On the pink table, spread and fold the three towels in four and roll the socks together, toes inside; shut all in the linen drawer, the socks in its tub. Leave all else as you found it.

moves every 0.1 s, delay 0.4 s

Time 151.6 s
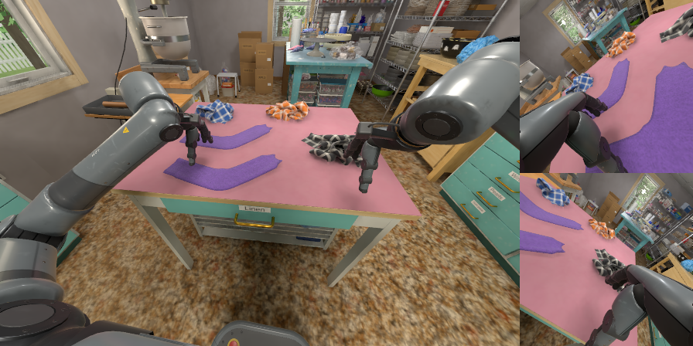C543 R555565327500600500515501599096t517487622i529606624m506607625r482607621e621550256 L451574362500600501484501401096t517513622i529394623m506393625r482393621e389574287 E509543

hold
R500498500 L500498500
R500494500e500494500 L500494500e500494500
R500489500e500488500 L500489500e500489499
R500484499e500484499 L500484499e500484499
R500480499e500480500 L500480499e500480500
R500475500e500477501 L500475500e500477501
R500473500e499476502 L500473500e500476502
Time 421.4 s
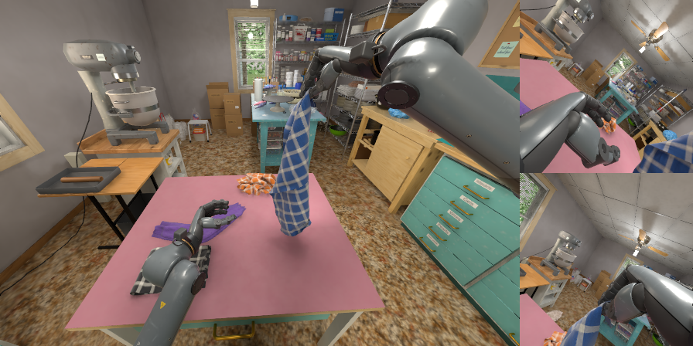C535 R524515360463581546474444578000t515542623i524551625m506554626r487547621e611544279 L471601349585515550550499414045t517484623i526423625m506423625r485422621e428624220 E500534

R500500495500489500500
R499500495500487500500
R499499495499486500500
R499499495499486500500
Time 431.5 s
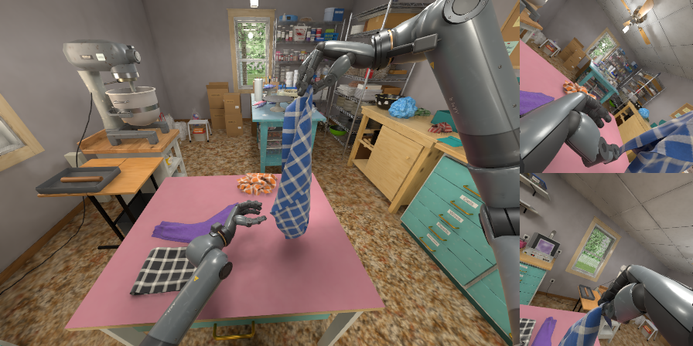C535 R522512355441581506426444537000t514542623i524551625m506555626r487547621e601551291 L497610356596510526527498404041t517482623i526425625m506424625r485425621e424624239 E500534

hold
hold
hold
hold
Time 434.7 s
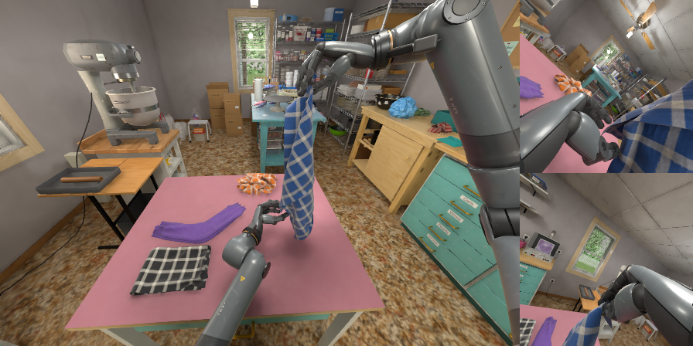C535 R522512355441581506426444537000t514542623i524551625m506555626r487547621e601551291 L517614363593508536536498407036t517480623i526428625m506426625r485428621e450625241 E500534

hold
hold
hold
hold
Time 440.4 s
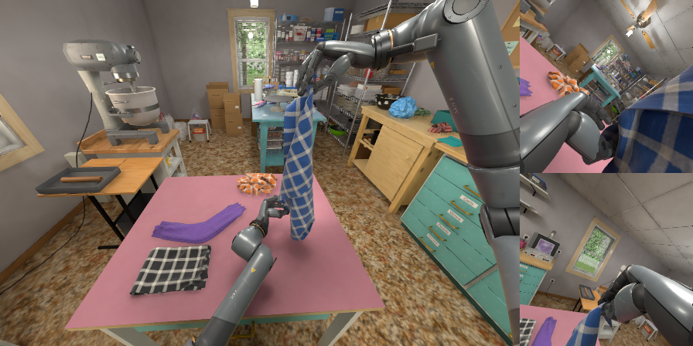C535 R522512355441581506426444537000t514542623i524551625m506555626r487547621e601551291 L522614369593508536536498407030t517477624i526430625m506430624r485430621e451624249 E500534

hold
hold
Lt500499500i500501500m500501500r500501500
Lt500498500r501506500
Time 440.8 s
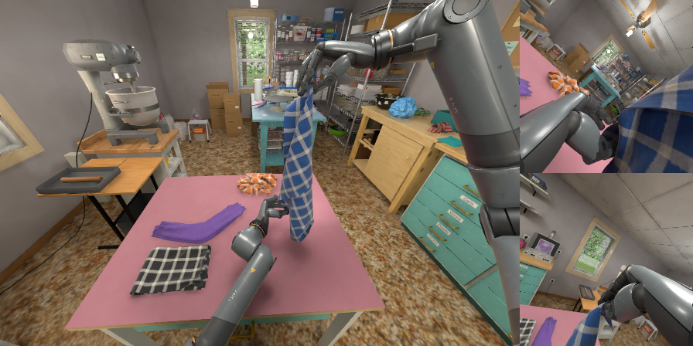C535 R522512355441581506426444537000t514542623i524551625m506555626r487547621e601551291 L522614369593508536536498407030t517477624i526430625m506430624r485430621e451624249 E500534

L501500500t501490498i500505499m500502499
Lt500498500i500502500m500502500r500501500
Lt501493499i500504499m500502500r500502500
Lt500504501i500499501m500499501r500499500
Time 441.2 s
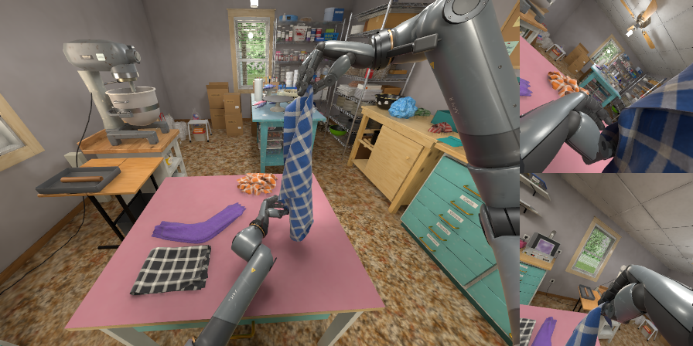C535 R522512355441581506426444537000t514542623i524551625m506555626r487547621e601551291 L522614369593508536536498407029t517476624i526431625m506430624r486432621e451624249 E500534

Lt500499500i500501500m500501500r500501500
Lt500491498i500506499m500503499r500503500e496500502
Lt500499500i500503500m500503500r500501500
Lt500496500i500503500m500501500r500503500
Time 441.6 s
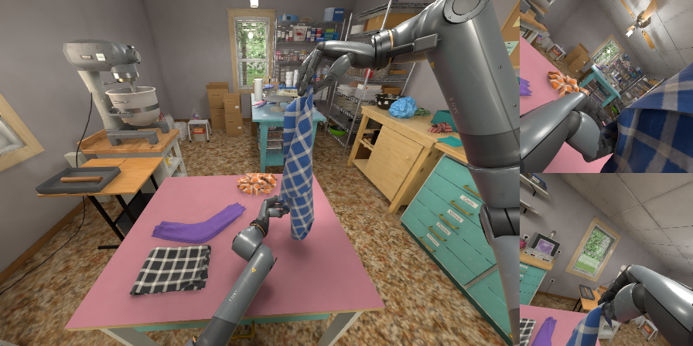C535 R522512355441581506426444537000t514542623i524551625m506555626r487547621e601551291 L522614369593508536536498407020t517470623i525434624m506432624r486435621e451624249 E500534

L501500500t500505502i500498501m500499501r500501500
Lt500500501i500502500m500504500r500502500
Lt500496499i500503499m500502500r500504500e498500502
Lt500499500i500501500m500501500r500502500
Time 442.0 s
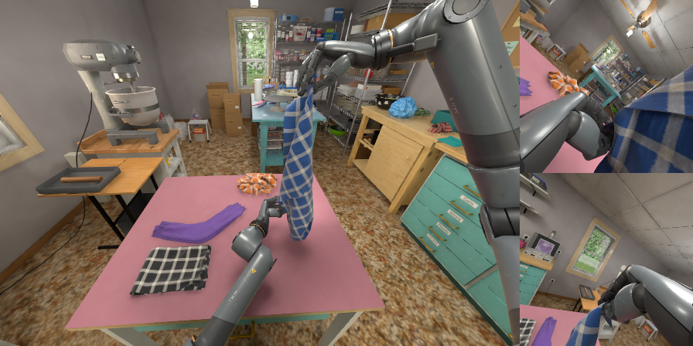C535 R522512355441581506426444537000t514542623i524551625m506555626r487547621e601551291 L522614369593508536536498407015t517468623i525437624m506434624r486437621e450624249 E500534

Lt500498500i500501500m500501500
Lt501492498i500504499m500503499r500502500
Lt500498500i500502500m500503500r500501500
Lt500499500m500501500r500503500
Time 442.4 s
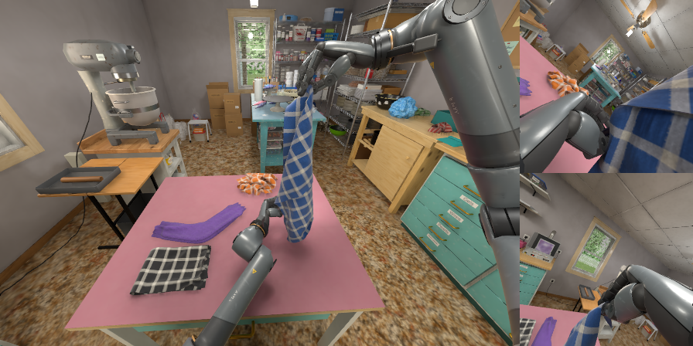C535 R522512355441581506426444537000t514542623i524551625m506555626r487547621e601551291 L522614369593508536536498407012t517466623i525439624m506436624r486440621e450624250 E500534

Lt500491497i500505498m500503499
Lt499501500i500501500m500503500r500499500
Lt500497499i500502500m500501500r500502500
Lt501491497i500505499m500502499
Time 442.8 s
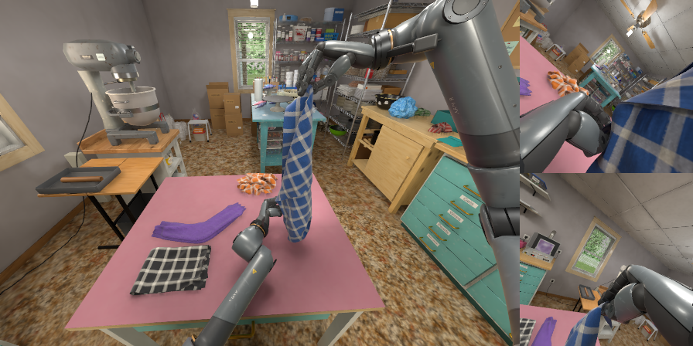C535 R522512355441581506426444537000t514542623i524551625m506555626r487547621e601551291 L522614369593508536536498407007t517463623i525441624m506439624r486442621e450624250 E500534

Lt502487495i499508497m500503498r500503500
hold
Lt503480491i499513495m500505499r500501500
Lt504475487i499516493m500506498
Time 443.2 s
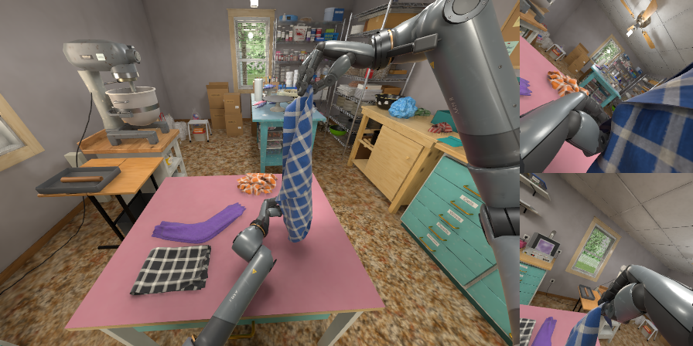C535 R522512355441581506426444537000t514542623i524551625m506555626r487547621e601551291 L522614369593508536536498407000t517459621i524444624m506441624r487444621e450624250 E500534

Lr500501500
Lt505476487i499518492m500506497r500502500
hold
Lt505476487
